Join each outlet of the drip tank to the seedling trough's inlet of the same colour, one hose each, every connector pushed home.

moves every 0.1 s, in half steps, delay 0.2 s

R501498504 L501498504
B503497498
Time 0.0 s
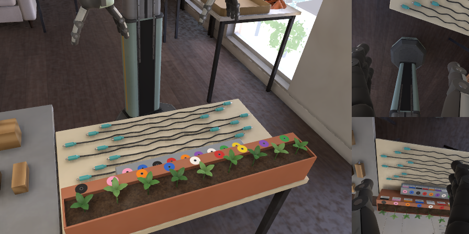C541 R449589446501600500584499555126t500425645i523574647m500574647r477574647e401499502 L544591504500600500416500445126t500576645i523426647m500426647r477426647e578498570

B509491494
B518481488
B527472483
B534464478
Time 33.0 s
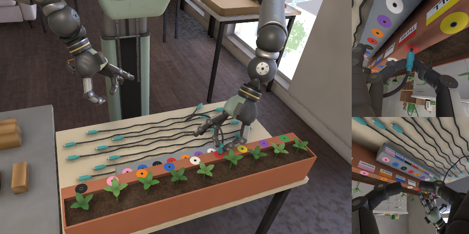C541 R458623415546586480540500592025t500478628i523603629m500520630r477601630e353547442 L543641390465584459583508445006t500512644i523422645m500488646r477422645e582563492

L501508503
L501510504
hold
hold
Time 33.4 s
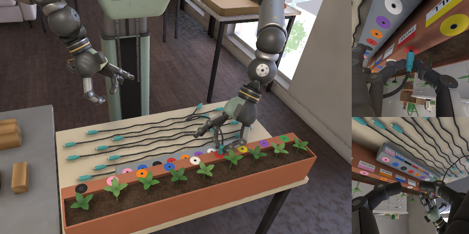C541 R458623415546586480540500592025t500478628i523603629m500520630r477601630e353547442 L543642389464584459583508445006t500512644i523422645m500488646r477422645e582564492

hold
hold
L499510502
L499514502
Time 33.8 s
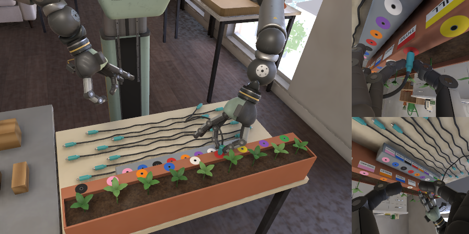C541 R458623415546586480540500592025t500478628i523603629m500520630r477601630e353547442 L543642390464584458583508445006t500512644i523422645m500487646r477422645e582564492

L501518504
L501522504
L501522504
L501522504
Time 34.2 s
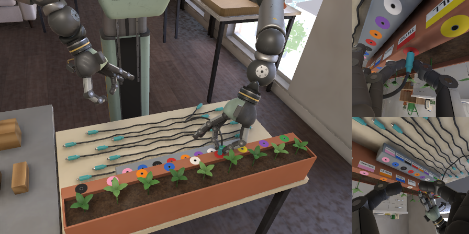C541 R458623415546586480540500592025t500478628i523603629m500520630r477601630e353547442 L542642389464584458583508445006t500511644i523422645m500487646r477422645e582565491

L501518504
L501522504
hold
hold
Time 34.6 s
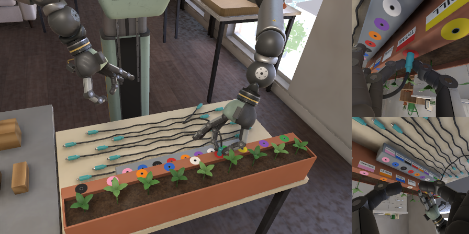C541 R458623415546586480540500592025t500478628i523603629m500520630r477601630e353547442 L542644389464583458583508445006t500511643i523422645m500487646r477422645e581565491

L501508503t500473484r500501500
L501512504t500478488i500497498m500537477r500497498
L501510504t500492496i500488493m500519491r500487493
L500502506t500506501i500486492m500500499r500480488
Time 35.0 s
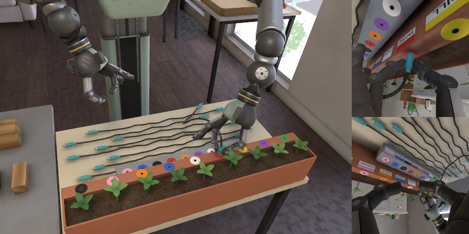C541 R458623415546586480540500592025t500478628i523603629m500520630r477601630e354547442 L542644389464584459583508445006t500511643i523422645m500487646r477422645e581565491

L501500504t500510502i500480487m500494501r500483489
L502496505t500510502i500485489m500493501r500487490
L506488508t500508501i500490492m500494501r500492493
L508480513t500503500m500498500
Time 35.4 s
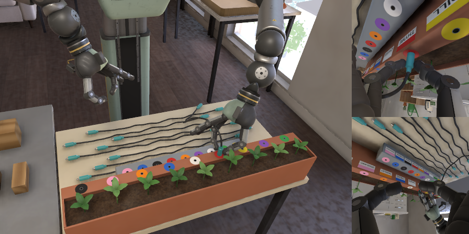C541 R458623415546586480540500592025t500478628i523603629m500520630r477601630e353547442 L542644389464584459583508445012t500515644i523408637m500485646r477406636e581565491

L514470520
L520460526t500499500i500499499
L532456537m500501500
L542462549
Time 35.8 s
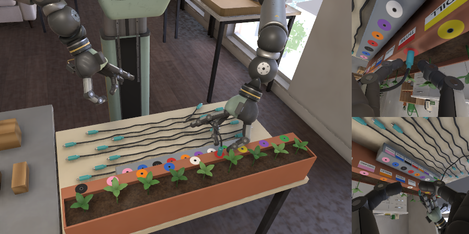C541 R458623415546586480540500592025t500478628i523603629m500520630r477601630e353547442 L544640392465584459583508445023t500521645i523398630m500480647r477398629e584563494

L552468558
L553474567
L545478577
L528480584
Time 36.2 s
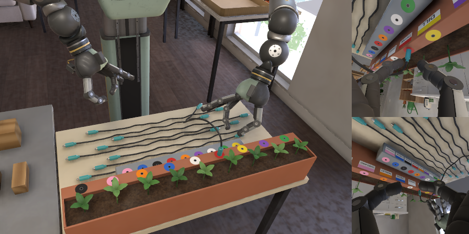C541 R458623415546586480540500592025t500478628i523603629m500520630r477601630e353547442 L553632401465584459583508445022t500521645i523398629m500481647r477398629e592560504

L508480596e538488579
L495480604
L487480604
L485484597
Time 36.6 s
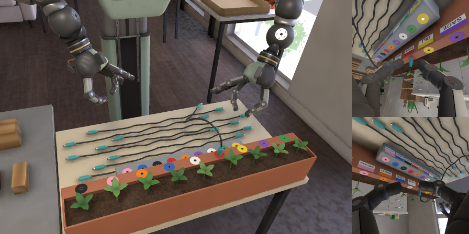C541 R458623415546586480540500592025t500478628i523603629m500520630r477601630e353547442 L559628420465584459583508445022t500521645i523398629m500481647r477398629e601558522

L489488573
L493492549
L496496522
L497498508
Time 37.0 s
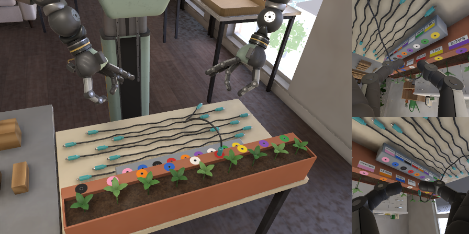C541 R458623415546586480540500592025t500478628i523603629m500520630r477601630e353547442 L556624440465584458583508445022t500521645i523398629m500481647r477398629e605557541

hold
hold
hold
hold
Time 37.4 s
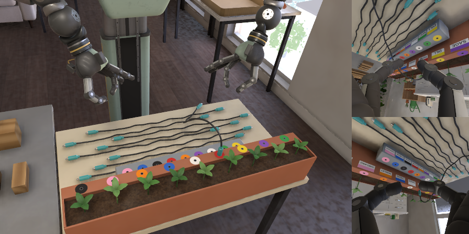C541 R458623415546586480540500592025t500478628i523603629m500520630r477601630e354547442 L555624442464584459583508445022t500521645i523398629m500481647r477398629e605557542

L497498501
hold
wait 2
L500488511
L503476522
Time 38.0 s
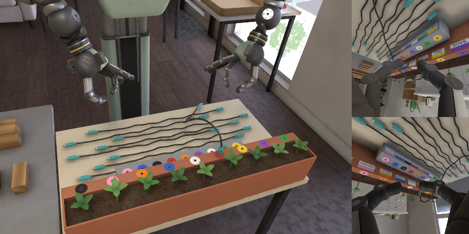C541 R458623415546586480540500592025t500478628i523603629m500520630r477601630e354547442 L555624442464584459583508445022t500521645i523398629m500481647r477398629e605557542

L504460535
L506452544
L506456538
L503470527
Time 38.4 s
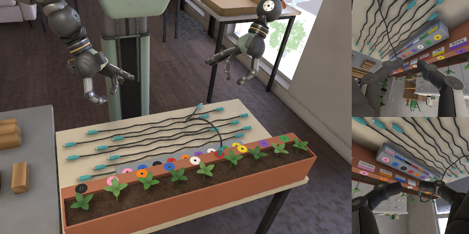C541 R458623415546586480540500592025t500478628i523603629m500520630r477601630e353547442 L556618447464584459583508445022t500521645i523398629m500481647r477398629e606556546

L500484511
L499494504
hold
hold
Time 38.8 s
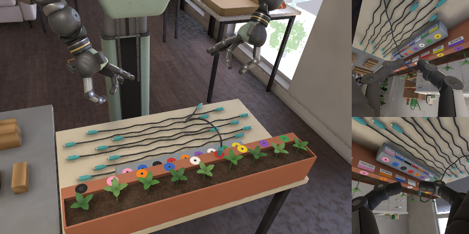C541 R458623415546586480540500592025t500478628i523603629m500520630r477601630e354547442 L557612452464584459583508445022t500521645i523398629m500481647r477398629e606554552

hold
Lt500508503m500492503
Lt500526506m500474505
Lt500541503m500456502
Lt500546498m500454497
Lt500535495m500467495
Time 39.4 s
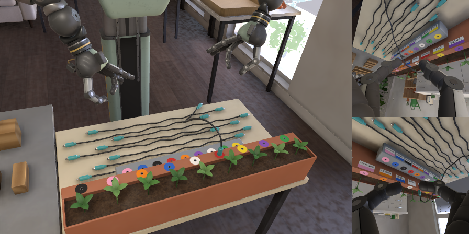C541 R458623415546586480540500592025t500478628i523603629m500520630r477601630e354547442 L557612452464584459583509445048t500533649i523398629m500467651r477398629e606554552

Lt500520496
Lt500511496
Lt500506498
Rt500500501m500500501
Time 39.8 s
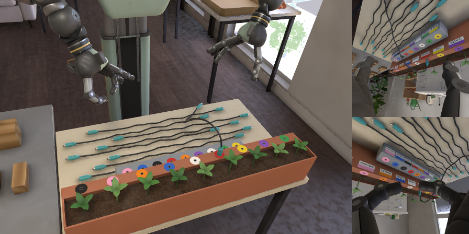C541 R458623415546586480540500592025t500478628i523603629m500520630r477601630e354547442 L557612452464584459583509445124t500570647i523398629m500428647r477398629e606554552

Rt500494507m500506506
Rt500479516m500522515
Rt500459517m500541516
Rt500456511m500546510
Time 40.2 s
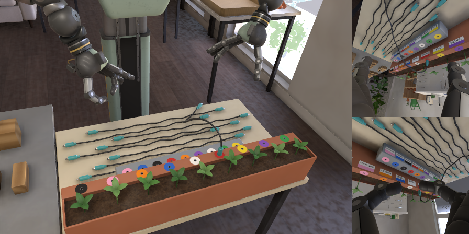C541 R458623415546586480540500592027t500477630i523603629m500521632r477601630e354547442 L557612452464584459583509445126t500575645i523398629m500427647r477398629e606554552

Rt500467503m500533502
Rt500480498m500517498
Rt500490498
hold
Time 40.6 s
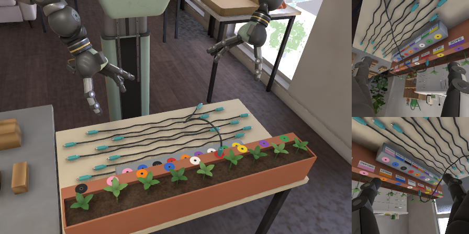C541 R458623415546586480540500592121t500432647i523603629m500570647r477601630e354547442 L557612452464584459583509445126t500576645i523398629m500427647r477398629e606554552

R499498502t500502499m500498500 Lt500498500m500501500
R505498504503506497500t500509500m500494500 L497502503501500498500t500494500m500505500
R511496506508512496500t500511500m500491500 L495504507t500491500m500508500
R520494509515522493500t500511500m500490500 L492508510503500497500t500490500m500510500
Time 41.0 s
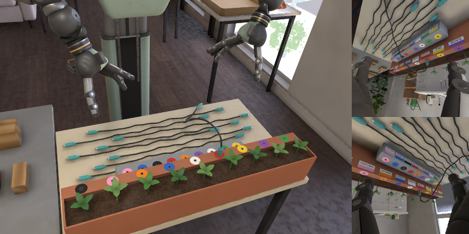C541 R459623415546586480541500591126t500428645i523603629m500572647r477601630e354547442 L557612452464584459583508445126t500575645i523398629m500427647r477398629e606554552

R530492511523530489500t500508500m500490500 L491512514504500495500t500490499m500510499
R536490513526536488500t500506500m500490500 L487516519506500494500t500491499m500510499
R536490513526538488500t500505499m500489500 L486520523506500494500t500493499m500510499
R538490513526540486500t500505499m500489500 L481524525509500493500t500494500m500510500
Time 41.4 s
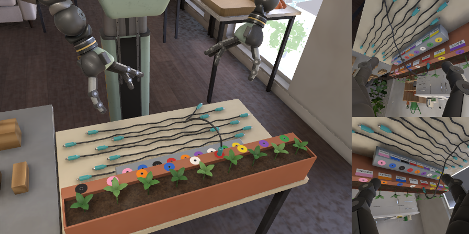C541 R465621417548586483559483579101t500440646i523603629m500558647r477601630e358546439 L555615454467586462583507445103t500562645i523398629m500441647r477398629e606554550

R538490513526540486500t500506499m500489500 L480528527510500491500t500494500m500511500
R536490513528538487500t500507500m500489500 L477530528510500491500t500493500m500512497
R538490513529538485500t500508500m500488500 L477530530510500491500t500492500m500512492e499494478
R538492513526538486500t500508500m500488500e524500485 L479530531510500491500t500491500m500512488e497496478
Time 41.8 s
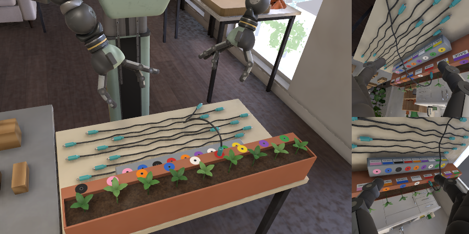C541 R472620420551585485575465556084t500445645i523603629m500547647r477601630e362546436 L551621459472590467584506446087t500557645i523398629m500452646r477398629e606554548

R537490515526540486500t500509500m500488500e526496486 L477530528510500491500t500491499m500511487
R538488513528540487500t500509500m500488500 L477532528512500491500t500491496m500510491
R538492513528538487500t500509500m500488500 L479532529512500491500t500491492m500510495
R538492513526538486500t500509500m500493500 L480534527510500491500t500491490m500510499
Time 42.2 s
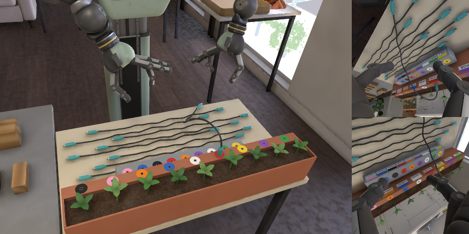C541 R481618423555582487582448523063t500453645i523603629m500534647r477601630e367546433 L546628465478594474584505446062t500548645i523398629m500468633r477398629e606554543

R535492515526540486500t500509500m500495500 L480536527510502491500t500491487m500505500
R533490514526536486500t500511500m500496500 L481534525510502491500t500490490m500505500
R531490513524534487500t500512500 L481536523510500491500t500491494
R524494511516526491500t500512500 L482538521510500491500t500492498
